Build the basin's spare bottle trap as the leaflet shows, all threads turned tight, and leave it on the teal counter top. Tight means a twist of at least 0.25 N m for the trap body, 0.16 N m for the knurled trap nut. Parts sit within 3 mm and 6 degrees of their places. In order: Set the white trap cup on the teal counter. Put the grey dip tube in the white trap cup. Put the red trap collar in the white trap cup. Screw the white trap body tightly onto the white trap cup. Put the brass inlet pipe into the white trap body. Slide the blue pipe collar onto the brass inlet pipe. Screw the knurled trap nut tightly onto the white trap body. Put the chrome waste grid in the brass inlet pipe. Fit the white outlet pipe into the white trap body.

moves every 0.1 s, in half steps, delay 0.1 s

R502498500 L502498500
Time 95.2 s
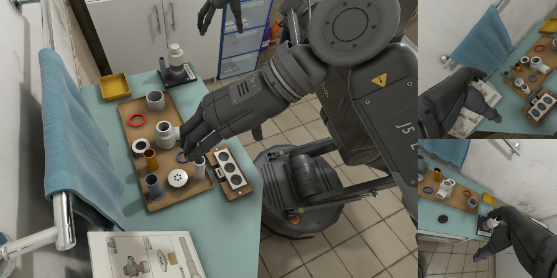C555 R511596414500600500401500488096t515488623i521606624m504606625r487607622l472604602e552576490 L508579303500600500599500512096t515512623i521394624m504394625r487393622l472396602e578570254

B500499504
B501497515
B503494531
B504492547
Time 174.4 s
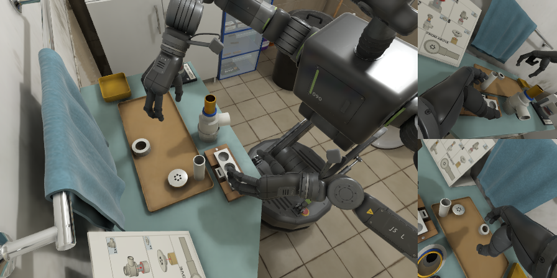C555 R473616352501600500448500414063t515507624i524586626m506586625r490540565l478540559e497579450 L528631320446534577582500557085t515503624i521404626m504403626r487403622l472403606e636622250

R417564473500412502500e459590423
R427578477500414502500e463594410
R440592481498420502500e473578407
R459590488498436502500
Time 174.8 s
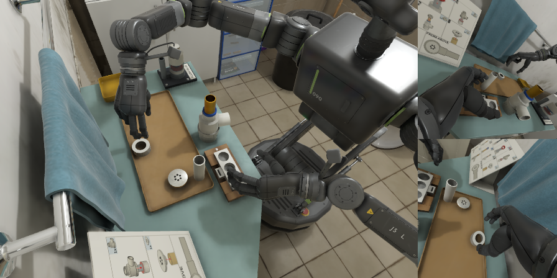C555 R457629347501600500503500400063t515507624i524586626m506586625r490540566l479539559e490594437 L528631320446534577582500557085t515503624i521404626m504403626r487403622l472403606e636622250

R479574495500456502500
R494548499500476502500
R500524502500490502500
hold
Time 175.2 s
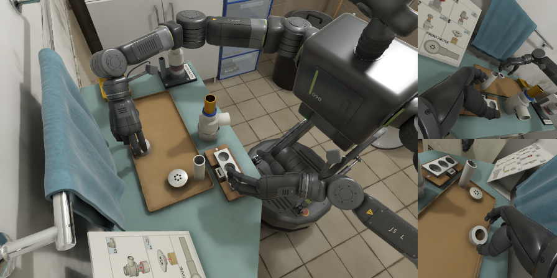C555 R451644345501600500535500406063t515507624i524586626m506586625r490540566l479539559e488603426 L528631320446534577582500557085t515503624i521404626m504403626r487403622l472403606e636622250

R502498500
hold
R502500500t500502500i500499499m500498500
R500510500t500506501i499500500r500500499
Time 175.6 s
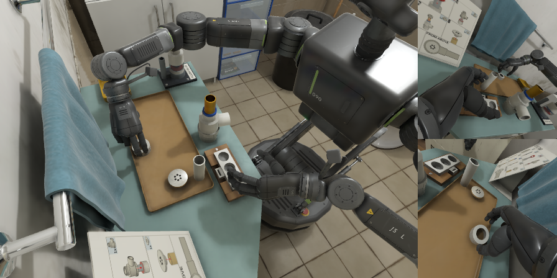C555 R451645345500600500536499407063t515507624i524586626m506586625r490540566l479539559e488604425 L528631320446534577582500557085t515503624i521404626m504403626r487403622l472403606e636622250

R498522498t500508501i499499500m500497500r500500497l500500498
R500530498t500501500i500499500m500499500r499500500l500500501
R500528498r500500501l500500501
R502524502
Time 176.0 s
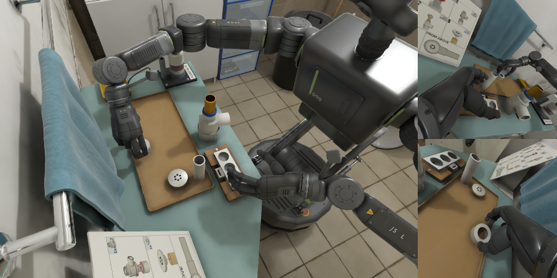C555 R451649344500600500536500407056t515513624i523585626m506583625r490540564l479539558e488605425 L528631320446534577582500557085t515503624i521404626m504403626r487403622l472403606e636622250

R502516502t500498500
R502508502
hold
hold
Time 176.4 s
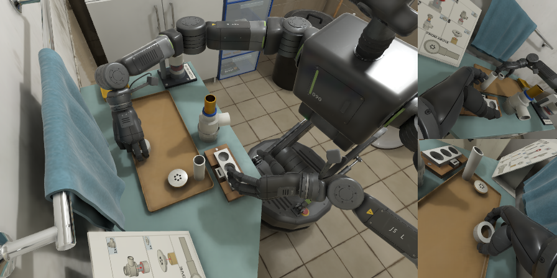C555 R451653345500600500536500407059t515510624i524584625m506583625r490540566l478539560e488607425 L528631320446534577582500557085t515503624i521404626m504403626r487403622l472403606e636622250

hold
Rt500506500i500495500m501495500
hold
Ri500495500m500495500
Rt500504500i500495500m500495500
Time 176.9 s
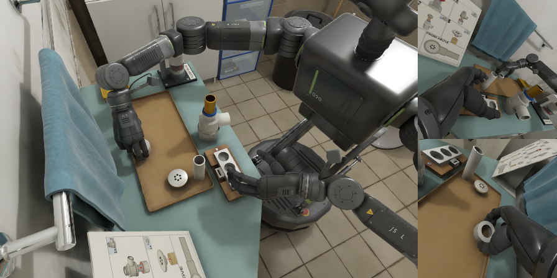C555 R451653345500600500536500407051t515514624i524580625m507579625r490540566l478539560e488608425 L528631320446534577582500557085t515503624i521404626m504403626r487403622l472403606e636622250

Rt500499500i500499500m499500500
Rt501515498i499494499m500494498r500500499l500500499
Rt502531493i499487498m500487496r500500497l501500497
Rt503542487i498480496m500481494
R502486500r500500497
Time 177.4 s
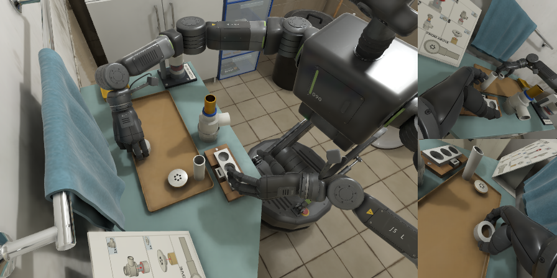C555 R451653345500600500536500407046t515516624i524578625m506578625r490540564l479539558e488608425 L528631320446534577582500557085t515503624i521404626m504403626r487403622l472403606e636622250

R502468500500498500500t504540487i498478495m499479494r500500497l501500498
R512438502500494502500l500500498e498468498
R527410508500488500500r500500497l500500498e499456504
R552392516500480500500t504541486r500500497l500500498e503454519
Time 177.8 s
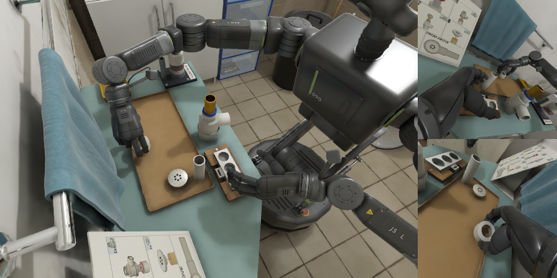C555 R452646345500600500538500408045t515517624i525577625m506577625r490540561l479540555e488605425 L528631320446534577582500557085t515503624i521404626m504403626r487403622l472403606e636622250

R581390524500474500500e505460533
R602394531500470500500i497479495r500501497l500501498e508462544
R614400535502468500500
R620400536502466498500
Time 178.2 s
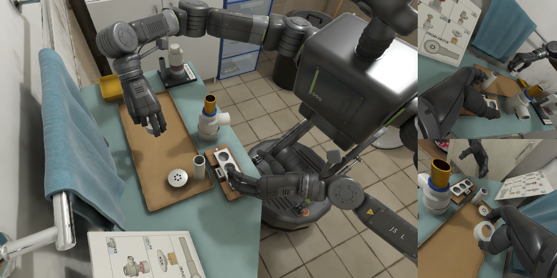C555 R467626349499600499553500415045t515517624i524577625m506577625r490541558l479540553e489597432 L528631320446534577582500557085t515503624i521404626m504403626r487403622l472403606e636622250

R622402536500466498500r499501499l500501499
R620406536500468498500e509468522
R620412536500468498500e510466518
R602440531500470498500i497478495r500502499l500501499e507474509
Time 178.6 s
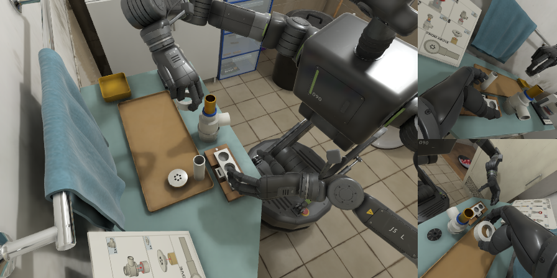C555 R490607356499600499571500429045t515517624i524577625m506577625r490542557l478541552e491591438 L528631320446534577582500557085t515503624i521404626m504403626r487403622l472403606e636622250

R575486523500474498500
R544518515500482498500
R521526505500490498500
R508516501
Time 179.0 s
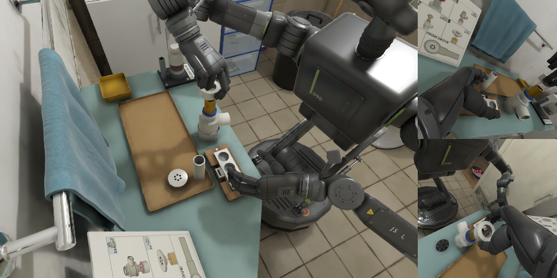C555 R503605360500600499581500441046t515517624i523577625m505577625r490543556l478542551e492589440 L528631320446534577582500557085t515503624i521404626m504403626r487403622l472403606e636622250

hold
R502500502
hold
hold
hold
